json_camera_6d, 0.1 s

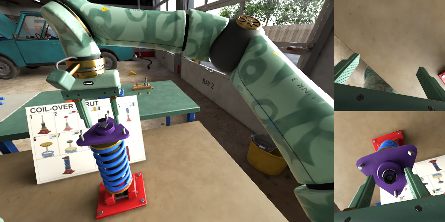R -162 25 351, 0 87 50, -97 12 -19, 57. L -395 287 260, 0 87 50, 60 -40 69, 110. Base. Head -33 30. Camera 516, 0 -87 -50
{"right": {"position": [-0.162, 0.025, 0.351], "rotation": [0.226, 0.487, -0.844, -0.974, 0.115, -0.194], "gripper": 0.057}, "left": {"position": [-0.395, 0.287, 0.260], "rotation": [-0.798, -0.300, 0.522, 0.602, -0.399, 0.692], "gripper": 0.110}, "base": [0.000, 0.000, 0.000], "head": [-0.568, 0.518]}

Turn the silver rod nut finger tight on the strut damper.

{"right": {"position": [-0.163, 0.020, 0.348], "rotation": [0.258, 0.483, -0.837, -0.966, 0.132, -0.222], "gripper": 0.057}, "left": {"position": [-0.395, 0.287, 0.260], "rotation": [-0.798, -0.300, 0.522, 0.602, -0.399, 0.692], "gripper": 0.110}, "base": [0.000, 0.000, 0.000], "head": [-0.567, 0.518]}
